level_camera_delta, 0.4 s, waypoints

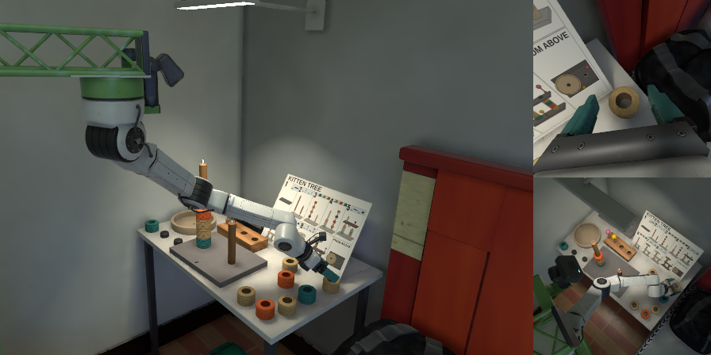R 251 743 1223, 74 65 19, 26 0 -97, 82. Base. Camera 1541, 1 31 95, 100 -4 0

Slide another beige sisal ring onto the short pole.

R509523503500500500500 B500500500
